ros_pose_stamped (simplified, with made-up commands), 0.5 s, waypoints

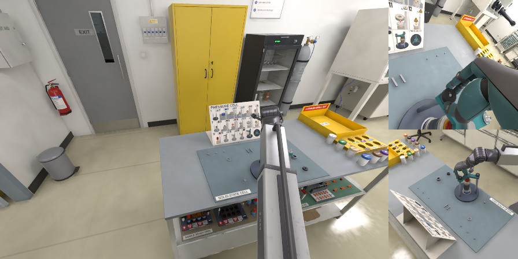R 745 -215 223, 0 0 -100, 64 -77 0, 21, tips 12 28 122, 24 64 123, 6 64 122, -8 29 64, -17 31 56. Base. Camera 42 175 757, 82 5 -57, 5 -100 0
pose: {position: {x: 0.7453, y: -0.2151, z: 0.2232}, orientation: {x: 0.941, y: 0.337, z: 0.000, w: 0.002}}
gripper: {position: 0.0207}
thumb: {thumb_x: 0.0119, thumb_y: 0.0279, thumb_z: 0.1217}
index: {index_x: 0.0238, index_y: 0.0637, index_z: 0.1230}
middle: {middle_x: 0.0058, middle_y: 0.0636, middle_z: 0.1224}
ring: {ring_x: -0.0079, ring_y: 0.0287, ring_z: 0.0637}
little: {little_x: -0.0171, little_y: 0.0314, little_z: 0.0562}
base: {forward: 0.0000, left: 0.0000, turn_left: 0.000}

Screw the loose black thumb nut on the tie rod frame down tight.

pose: {position: {x: 0.7459, y: -0.2155, z: 0.2264}, orientation: {x: 0.943, y: 0.334, z: 0.000, w: 0.002}}
gripper: {position: 0.0213}
thumb: {thumb_x: 0.0117, thumb_y: 0.0277, thumb_z: 0.1220}
index: {index_x: 0.0236, index_y: 0.0642, index_z: 0.1230}
middle: {middle_x: 0.0066, middle_y: 0.0637, middle_z: 0.1225}
ring: {ring_x: -0.0089, ring_y: 0.0287, ring_z: 0.0637}
little: {little_x: -0.0181, little_y: 0.0314, little_z: 0.0562}
base: {forward: -0.0001, left: -0.0001, turn_left: 0.000}
